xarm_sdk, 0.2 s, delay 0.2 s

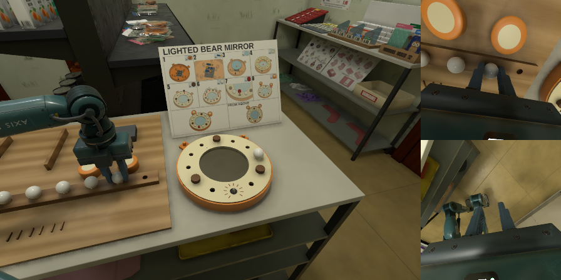R 316 -316 157, 0 0 -100, -6 -100 0, 30. L 375 357 43, -1 -1 -100, 49 -87 0, 27. Base. Head 17 39. Camera 111 25 448, 74 23 -63, 30 -96 0
right.set_servo_cartesian([316.3, -315.5, 157.4, 179.8, 0.2, -3.7])
right.set_gripper_position(232)
left.set_servo_cartesian([374.7, 357.5, 43.1, 179.7, 0.5, 29.3])
left.set_gripper_position(212)
base.move(0.0, 0.0, 0.0)
head.move(17.2, 39.1)

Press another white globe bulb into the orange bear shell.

left.set_servo_cartesian([387.0, 342.6, 79.4, 179.7, 0.4, 29.4])
left.set_gripper_position(0)
